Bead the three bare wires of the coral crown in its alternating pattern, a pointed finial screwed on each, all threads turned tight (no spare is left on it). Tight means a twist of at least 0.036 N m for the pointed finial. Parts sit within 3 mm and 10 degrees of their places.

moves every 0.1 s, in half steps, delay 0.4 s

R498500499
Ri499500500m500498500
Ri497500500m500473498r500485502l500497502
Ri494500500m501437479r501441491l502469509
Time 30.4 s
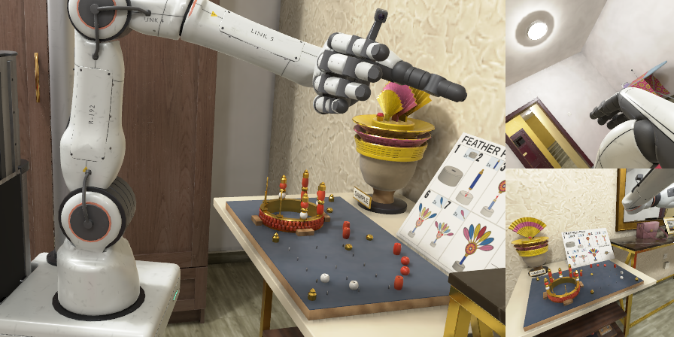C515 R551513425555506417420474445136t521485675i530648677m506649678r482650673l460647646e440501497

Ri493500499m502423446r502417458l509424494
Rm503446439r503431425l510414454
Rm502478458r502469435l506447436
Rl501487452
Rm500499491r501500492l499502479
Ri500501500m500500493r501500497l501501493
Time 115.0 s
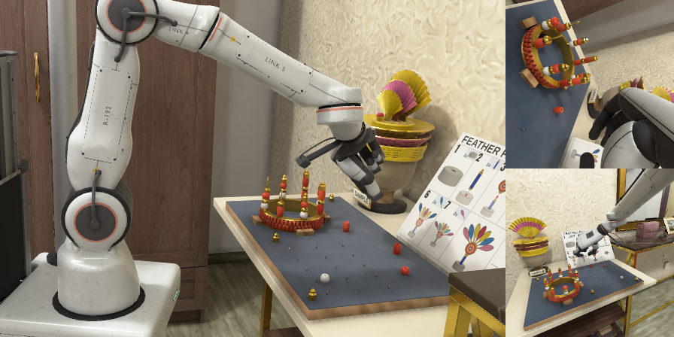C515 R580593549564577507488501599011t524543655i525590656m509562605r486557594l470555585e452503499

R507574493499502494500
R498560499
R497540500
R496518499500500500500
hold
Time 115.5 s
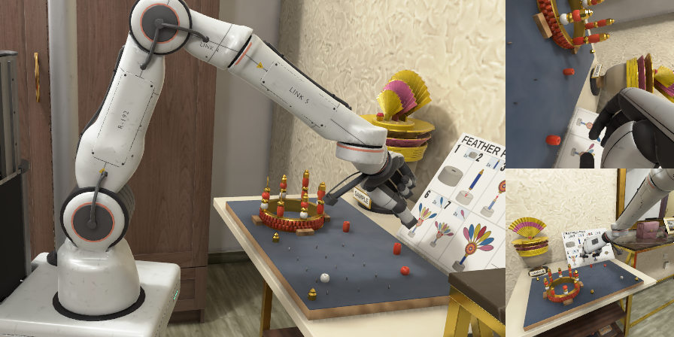C515 R594607542570571505493500600011t524543655i525590656m509562605r486557594l470555585e465506500

hold
hold
hold
hold
hold
R497498500
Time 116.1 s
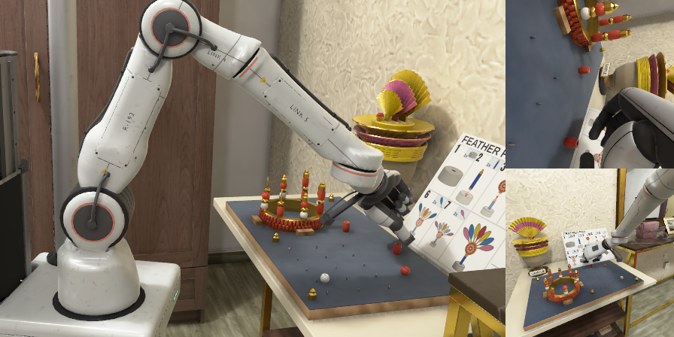C515 R593612542571570505493500600011t524543655i525590656m509562605r486557594l470555585e468507500

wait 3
R498510499
R500522497
R498528496
R497526498
R497522500
R498518499
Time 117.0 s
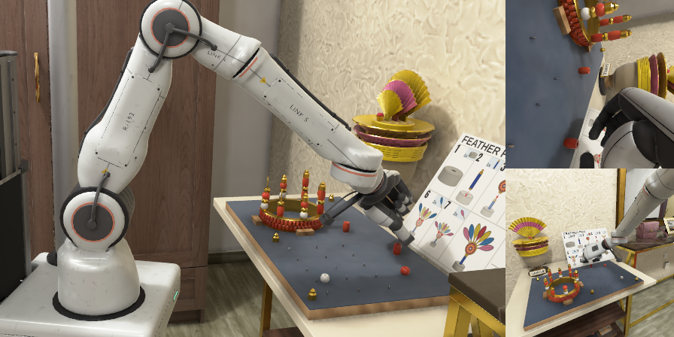C515 R593614542571571505493501600011t524543655i525590656m509562605r486557594l470555585e469507500

R498508499
hold
hold
Rt500503500i500497500
Rt500506500i500495500
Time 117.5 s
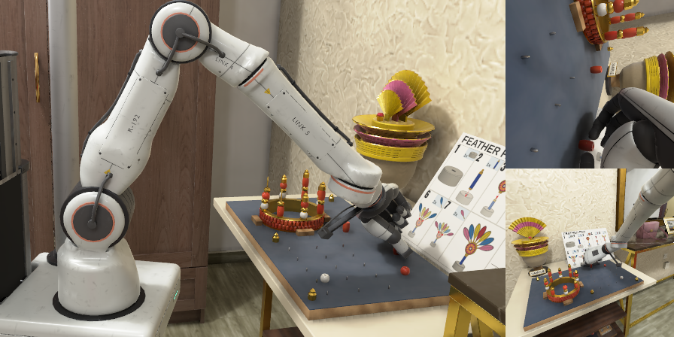C515 R593620542571570505493500600011t524543655i525590656m509562605r486557594l470555585e472509500

Rt500505500
Rt500503500i500495500
Rt500502500i500495500
Rt500502500i501495500
Rt500499499i500499499
Rt500501498i500498498m500500499r500500498l500500498
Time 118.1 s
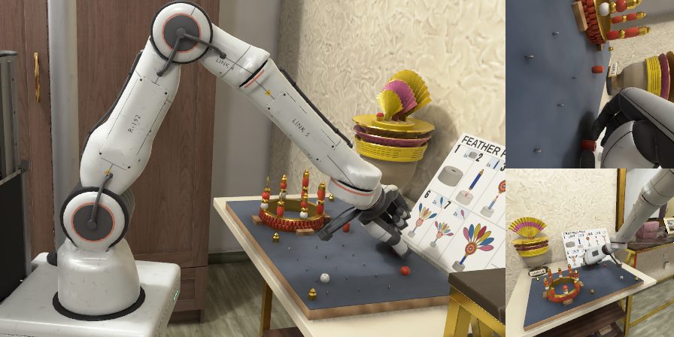C515 R593620542571570505493500600004t524548655i525586657m509561605r486557594l470555585e472509500

Rt501504497i501496497m500500495r500500496l501500496
Rt501505498i501495498r500500496
Rt501505498i501495498m500500495r500500496l501501496
Rm500500495r500500496l501501496
Rt500505499r500500496
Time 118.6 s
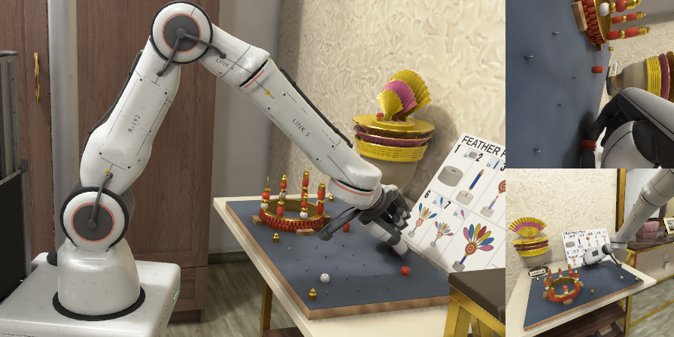C515 R593620542571570505493500600002t524549654i526583656m509562604r486557593l470555584e472509500

Rm500500496r500501496l500501497
Rm500500496r500501496l500501497
hold
R498488499i501495498m500501496r499501496l500501497
R498474499
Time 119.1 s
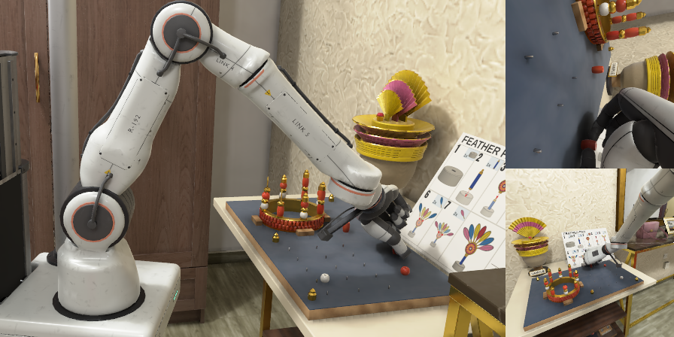C515 R593620542571570505493500600001t525550654i526582656m509562596r486557586l470556578e472509500

R498452499
R497432500t501505498m500501498r500502499l500501499
R494412501
R488402506
R466408523500496500500r499502499
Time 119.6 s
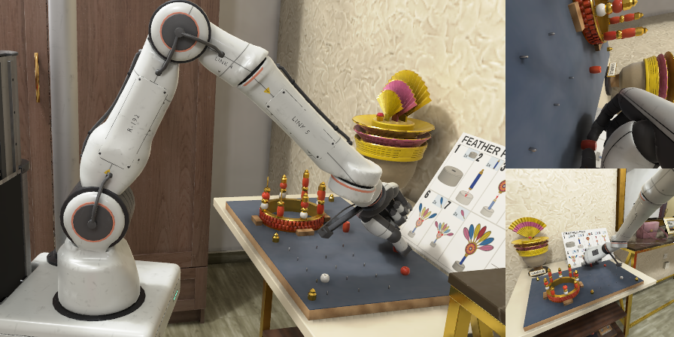C515 R593617542571570505493500600001t524550654i526582656m509563590r486558581l469558573e469507500

R441428541500490500500
R422456552500486500500
R413478558500484500500
R412490560500484500500
R409492560502484501500
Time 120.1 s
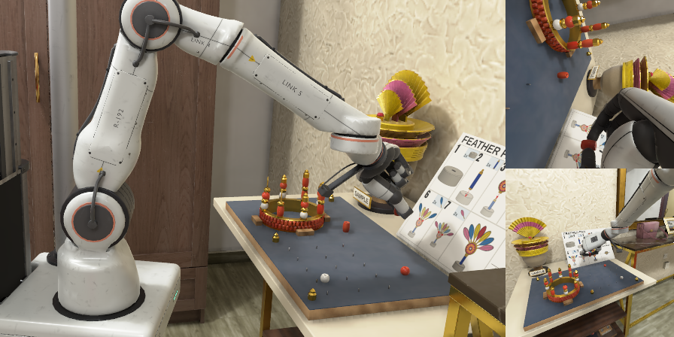C515 R588594546571570506490501600002t525550654i526582656m509564589r486560580l469559573e454503499

R409494560500484503500
R408494562500484503500
R412492560502484501500
R411492561502482501500
R411492561502482501500
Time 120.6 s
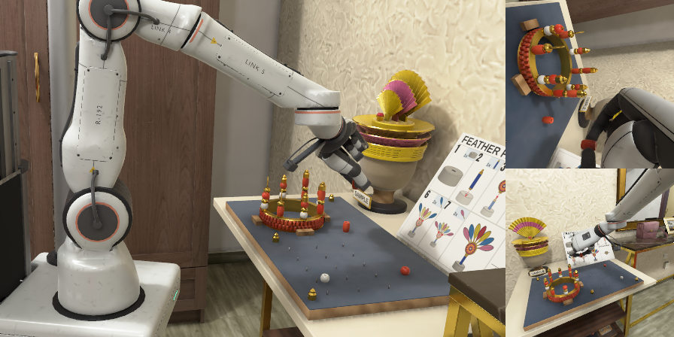C515 R565589563570570516477501597002t525550654i526582656m509564589r485561580l469559573e437501498

R411494561502482501500
R408494562500484503500
R412494560500484503500
R426506550503486502500
R447524536503488502500
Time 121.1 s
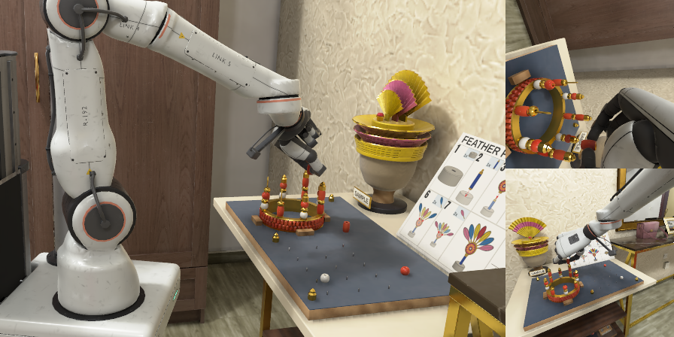C515 R541587580567570525463501593002t525550654i526582656m509564589r485561580l469559573e426502492

R472534519
R491532506
R500520500
hold
hold
